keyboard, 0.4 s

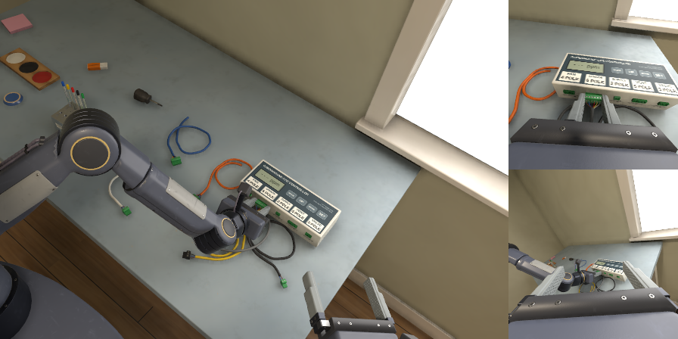R 207 671 285, -14 15 98, 94 32 9, 110. L 100 927 590, 47 56 68, 82 0 -57, 30. Camera 969, 8 79 60, 100 -9 0

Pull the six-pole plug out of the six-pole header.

R> s1 L> a2 f1 s1 e4 x30
